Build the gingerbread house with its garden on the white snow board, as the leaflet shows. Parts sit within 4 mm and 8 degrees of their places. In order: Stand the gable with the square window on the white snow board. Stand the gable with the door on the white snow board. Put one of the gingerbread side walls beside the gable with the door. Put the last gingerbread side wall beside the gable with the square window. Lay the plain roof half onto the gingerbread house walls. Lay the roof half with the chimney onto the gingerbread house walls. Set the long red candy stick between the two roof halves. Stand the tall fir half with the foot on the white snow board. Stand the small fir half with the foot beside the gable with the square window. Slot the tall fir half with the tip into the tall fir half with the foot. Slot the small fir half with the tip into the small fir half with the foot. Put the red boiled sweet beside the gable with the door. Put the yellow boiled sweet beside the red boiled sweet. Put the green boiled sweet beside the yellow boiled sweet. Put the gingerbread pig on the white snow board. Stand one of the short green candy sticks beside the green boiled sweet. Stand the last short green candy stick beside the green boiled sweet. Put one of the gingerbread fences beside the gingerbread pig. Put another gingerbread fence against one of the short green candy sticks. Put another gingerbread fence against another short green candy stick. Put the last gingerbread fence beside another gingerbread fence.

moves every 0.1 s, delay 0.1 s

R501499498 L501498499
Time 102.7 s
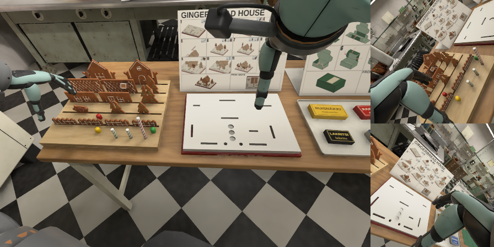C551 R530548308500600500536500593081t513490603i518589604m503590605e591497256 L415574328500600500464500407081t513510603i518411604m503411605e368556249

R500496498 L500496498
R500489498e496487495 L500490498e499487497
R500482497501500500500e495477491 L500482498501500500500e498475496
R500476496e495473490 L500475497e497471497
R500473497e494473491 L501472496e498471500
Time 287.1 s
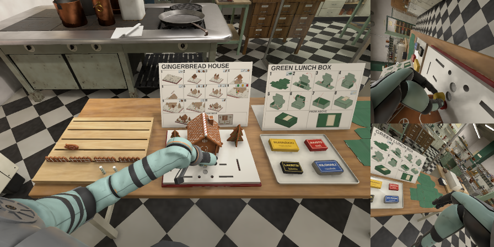C546 R625552282499600499573501569081t513490603i518589604m503590605e625520194 L517644339499588547400499499007t514474604i514449605m506462553e430617290

L499499499
L499500499
L499502499
L499504499
L499504499499500499500
L498504499
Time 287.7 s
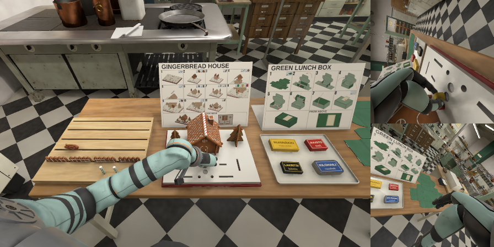C546 R625552282499600499573501569081t513490603i518589604m503590605e625520194 L517646339500589547400500499007t514474605i514449605m506462553e430617289

L498505500
L499505500
L499504499
L499503499
hold
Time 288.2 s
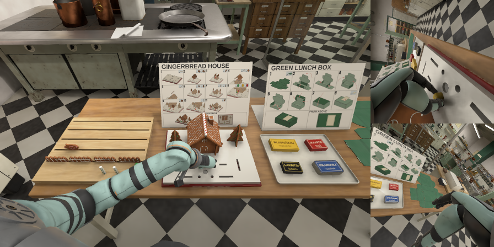C546 R625552282499600499573501569081t513490603i518589604m503590605e625520194 L517649339500589546400500499007t514474604i514449605m506462553e429618288

hold
hold
Lt501494498i500506498
Lt500499500i500501500
Lt500501500i500499500
Lt500502500i500498500
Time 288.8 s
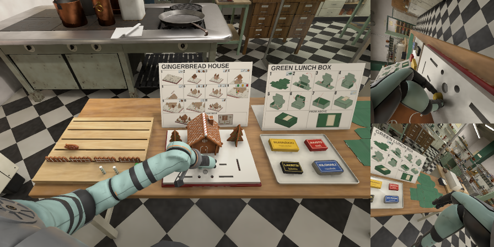C546 R625552282499600499573501569081t513490603i518589604m503590605e625520194 L517649339500589546400500499008t513475605i513448605m506462553e429618288

Lt500502500i500498500
Lt500502500i500498500
Lt501502500
Lt501502500
Lt501502500i501498500
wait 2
Li500499500
hold
L499495499t500506500i499494500m500501503
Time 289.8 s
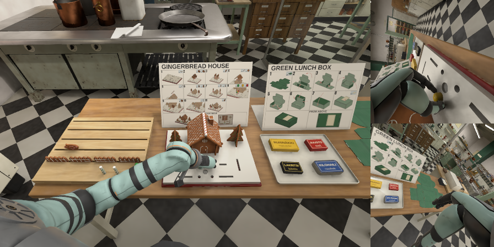C546 R625552282499600499573501569081t513490603i518589604m503590605e625520194 L517649339500589546400500499013t514479604i514445605m506462553e429618288

L499487499i499492500m500501506
L495482500t499503500i499495500m500501506
L485482500500501500500i499499500m500500505
L472486500500502500500t499499500m500500504
L458492500500503500500e462489493
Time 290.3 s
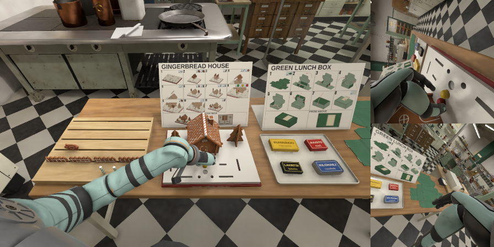C546 R625552282499600499573501569081t513490603i518589604m503590605e625520194 L513642339500589547400500501020t513483604i513439605m506463560e423615290

L449495500500504500500t500499500
L446496499500504500500
L446497499500505500500
L447497500500505500500e455471486
L447497501500504500500e459469484
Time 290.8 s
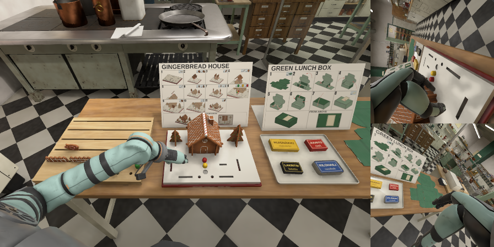C546 R625552282499600499573501569081t513490603i518589604m503590605e626520194 L486640339504588547400500509019t513482604i512439605m506463562e397602283

L446497500500504500500e461464484
L447497499500504500500e467464484
L449498499500504501500e473467483
L457501500500503501500
L471506500500502500500
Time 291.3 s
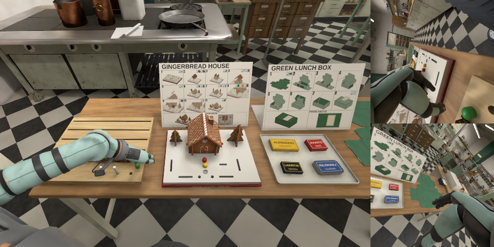C546 R625552282499600499573501569081t513490603i518589604m503590605e626520194 L457639339508588546401500517019t513482604i512439605m506463562e380584273

L485507500
L494503500
hold
hold
hold
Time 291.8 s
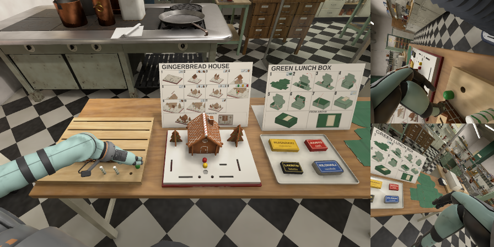C546 R625552282499600499573501569081t513490603i518589604m503590605e626520194 L451642339509588546402500518019t513482604i512439605m506463562e379584271

hold
hold
L501498499
hold
hold
L500499499
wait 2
L500504499500501500500
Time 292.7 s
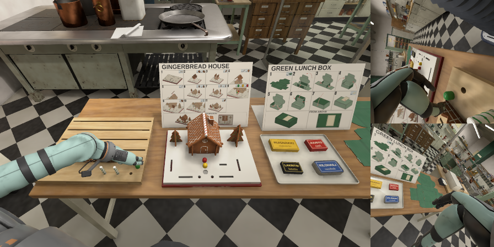C546 R625552282499600499573501569081t513490603i518589604m503590605e626520194 L451641339509588546402500518019t513482604i512439605m506463562e380584272

L500511499
L499513499
L500512499
L500507499
hold
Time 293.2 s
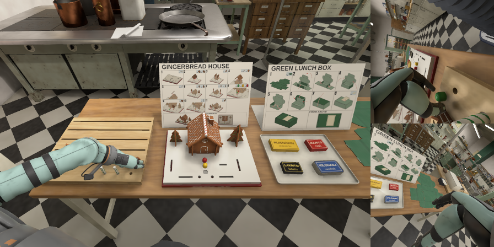C546 R625552282499600499573501569081t513490603i518589604m503590605e626520194 L452648339509588546402500519019t513482604i512439605m506463562e382588271

hold
hold
Lt500495500i500504500
hold
Li500504500
Lt500496500i500504500
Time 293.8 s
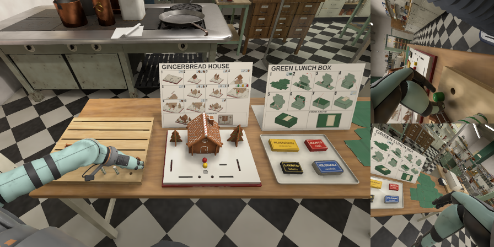C546 R625552282499600499573501569081t513490603i518589604m503590605e626520194 L451648339509588546402500519012t513478604i513443605m506463562e381588271

Lt500496500i500504500
Li500504500
Lt500496500i501505500
Lt500499500i500501500
Lt500496499i501504499
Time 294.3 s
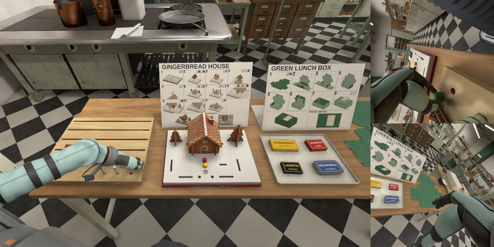C546 R625552282499600499573501569081t513490603i518589604m503590605e626520194 L451648339509588546402500519007t513474605i513447606m506463562e381588271

Lt501492497i501507497m500500498
Lt501490497i502510497m500500497
hold
Lt501490497m500500497
hold
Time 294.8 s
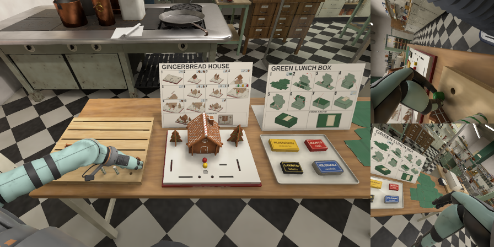C546 R625552282499600499573501569081t513490603i518589604m503590605e626520194 L451648339509588546402500519006t513473604i514448605m506463559e381588271

Lm500500497
hold
hold
L500495499i501510497m500500498
L501491499
L509488499500499500500
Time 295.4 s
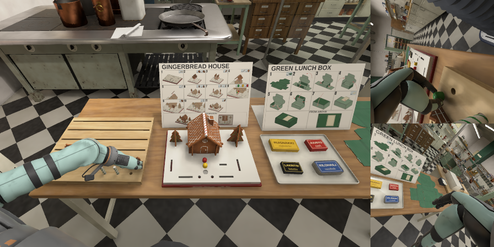C546 R625552282499600499573501569081t513490603i518589604m503590605e626520194 L452647338509588546402500519005t513473604i514447605m506463555e381587271

L521486498500498500500m500500498
L534488496500497500500
L545493495500497500500e519524513
L550495495500496500500e527533513
L552494494500496499500e532534513
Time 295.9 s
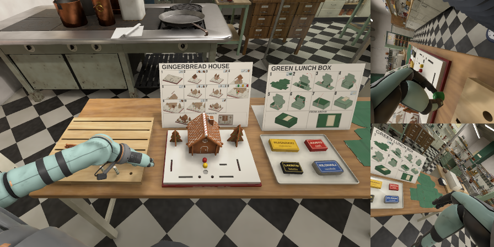C546 R625552282500600499573501569081t513490603i518589604m503590605e626520194 L469642337506589546401500514005t513473604i514447605m506463553e389596278

L551494494500496499500e536532513
L551494494500496500500e540530513
L550494494500496500500e544528512
L550495494500496499500
L549495494500496499500
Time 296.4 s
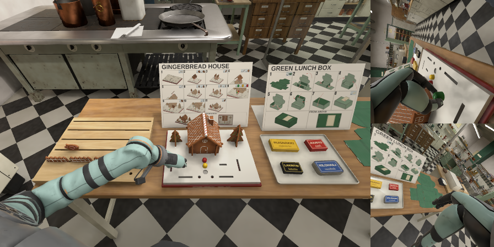C546 R625552282499600499573501569081t513490603i518589604m503590605e625520194 L497640335503589546400500506005t513473604i514448605m506463553e412612285

L547496495501496500500
L537501496501497500500
L524506496500498499500
L511509497
L501509498
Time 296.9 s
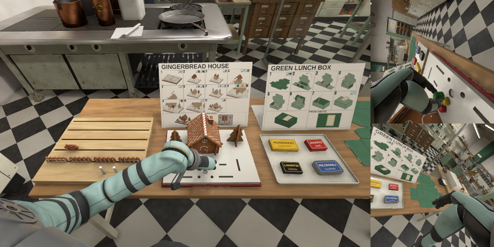C546 R625552282499600499573501569081t513490603i518589604m503590605e625520194 L517642333500589547400500500005t513473604i514448605m506463553e428618287

L497506499
L498501500
Lt502491497m500499500
hold
hold
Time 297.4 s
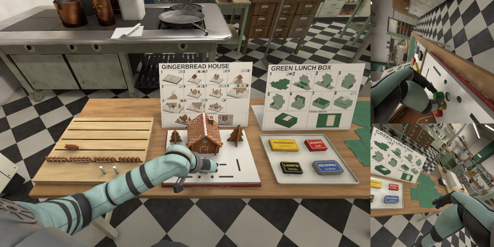C546 R625552282499600499573501569081t513490603i518589604m503590605e625520194 L517644333501588547400501500006t514473604i514448605m506462553e428618286

hold
hold
L498499500
hold
hold
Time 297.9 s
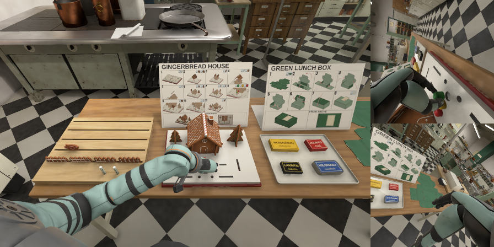C546 R625552282499600499573501569081t513490603i518589604m503590605e625520194 L517644333501588547400501500006t514473604i514448605m506462553e428618286

hold
L499500499
L499502499501500501500
L498503500
L498504500501500501500
L499505500
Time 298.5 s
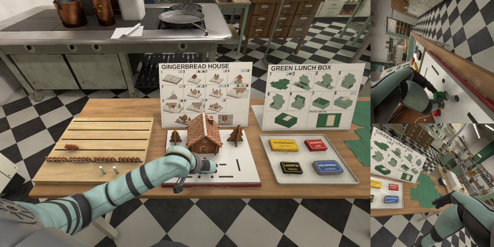C546 R625552282499600499573501569081t513490603i518589604m503590605e625520194 L517646333499588548400499500006t514473604i514448605m506462553e428619286

L499504499
L499504499
L499504500
L499502499
L499500499
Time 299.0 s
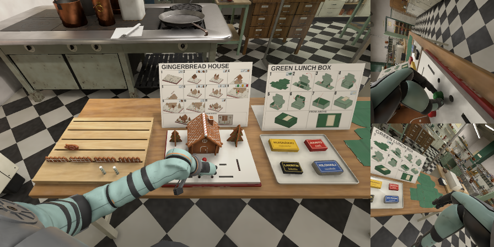C546 R625552282499600499573501569081t513490603i518589604m503590605e625520194 L517649333499588548400499500006t514473604i514448605m506462553e428619285

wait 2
Lt501494498i501506498
Lt500499500i500502500
Lt500501500i500499500
Lt500501500i500499500
Lt500501500i500499500
Li500499500
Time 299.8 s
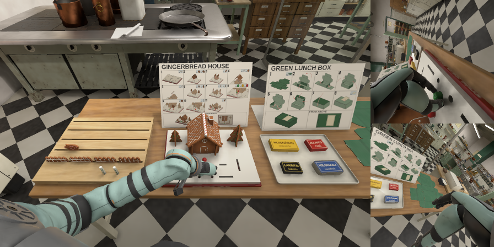C546 R625552282499600499573501569081t513490603i518589604m503590605e625520194 L517649333499588548400499500009t514475604i514446605m506462553e428619285

hold
hold
L499490499t500503500i500497500
L499483499t500506500i500494500m500501504
L499488500t499506500m500502506
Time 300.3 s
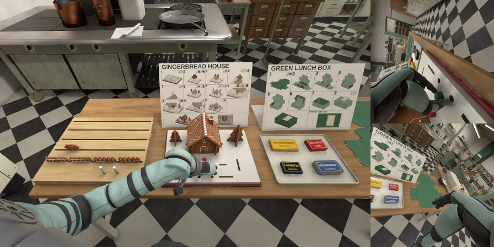C546 R625552282499600499573501569081t513490603i518589604m503590605e625520194 L517646333499588548400499500011t514477604i513444605m506462553e428618286

L499495500t499505500i499496500m499501506
Lm499500505
hold
Lm500500502
Lt500503501i500496501m500500505
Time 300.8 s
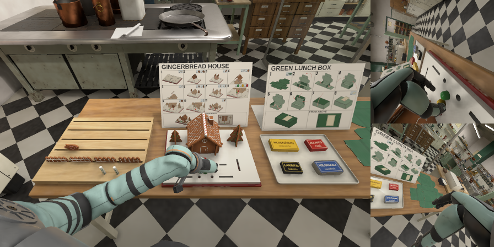C546 R625552282499600499573501569081t513490603i518589604m503590605e625520194 L517644333499588548400499500019t513482604i513438605m505464561e428618286

Lt499512501i501487501m500499517
Lt500521501i502480500m498481536
Lt500523498i504479498m498454538
Lt500517498i504485498m499454525
Lm500465507
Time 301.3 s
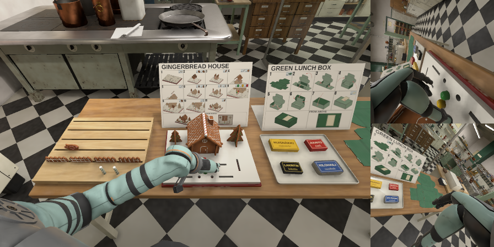C546 R625552282499600499573501569081t513490603i518589604m503590605e625520194 L517644333499588548400499500074t513507604i516413605m503427605e428618286

Lm501483500
hold
Lm500497500
hold
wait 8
L496491500500499500500t500493502i500502501m500502500
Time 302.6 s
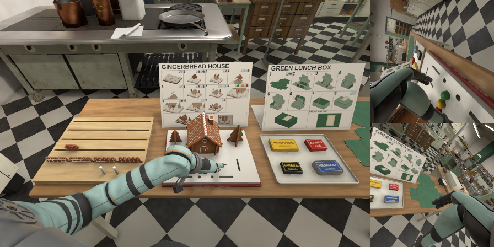C546 R625552282499600499573501569081t513490603i518589604m503590605e625520194 L517644333499588548400499500081t512510603i517412605m503410605e428618286

L490484502500497499500t500488502i500508501m500508500e497500499
L477482505499493498500t500485501i500512501m500512500e488500494
L464484507498488498500t500489500i501511500m500511500
L455489508498485498500t500492499i501509499m500512500
L451495509498484497500t500490500i500509500m500512500
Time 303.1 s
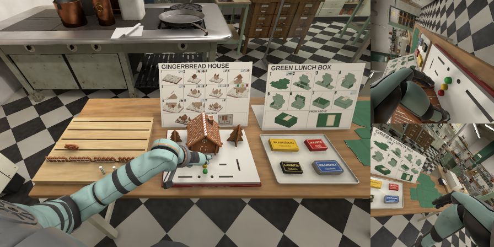C546 R625552282499600499573501569081t513490603i518589604m503590605e625520194 L502637336494589545401502483056t513494605i518427606m503424605e419617282

L450498510499484497500t500487500i500511500m500512500
L450498511499484498500t500489500i500512500m500512500
L450499511498483498500t500498499i500502499m500501499e477495478
L450499510498483498500t501493499i500504499m500503499e480495477
L451498510499484498500t500498500i500503500m500504500
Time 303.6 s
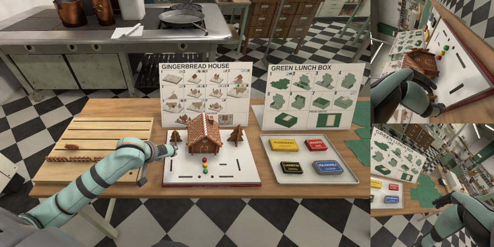C546 R625552282499600499573501569081t513490603i518589604m503590605e625520194 L474636342486591538412506454033t513482604i518438605m503436605e405614270

L451498510499484498500t500498500i500504500m500503500
L450499510498483497500t500495499i500506499m500503500
L450499511498483497500t500501500i499500500m500500501
L450498511498484498500t500497500i500501500m500501500
L450498510499484498500t500502501i500498501m500501500e491494486
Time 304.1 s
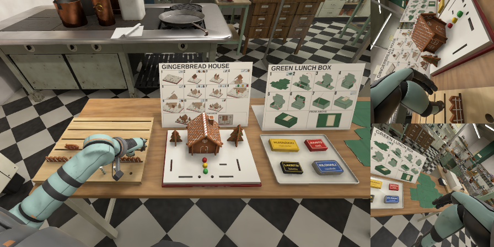C546 R625552282499600499573501569081t513490603i518589604m503590605e626520194 L447636348481594530431508428025t513478604i517443605m503440606e395608262

L451498510499483498500e494496487
L451499510498483498500e493495492
L450499510498483498500t500501500e493495495
L450498511498484498500e494495497
L450498511499484498500
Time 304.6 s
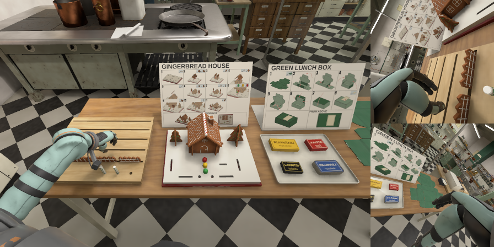C546 R625552282499600499573501569081t513490603i518589604m503590605e626520194 L419636353478596519457508410026t513480605i518442606m503441605e391605257

L451498511499483498500
L451498510498483498500
L451498510498484498500
L453499510498485498500
L457501510499486498500
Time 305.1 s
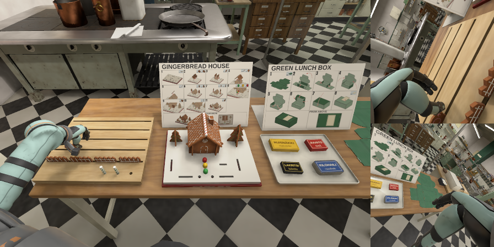C546 R625552282499600499573501569081t513490603i518589604m503590605e626520194 L392636358479597509486506401026t513480605i518442606m503441605e388601260

L469505507499489499500
L482507503499493500500
L492504501500497500500
L499501500
hold
